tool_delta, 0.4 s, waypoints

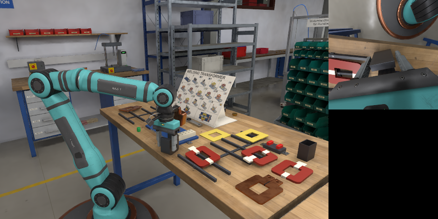R -3 457 892, 0 100 0, -80 0 60, 66. Base. Camera 495, -1 31 95, 100 3 0

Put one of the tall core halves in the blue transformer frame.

R501500505
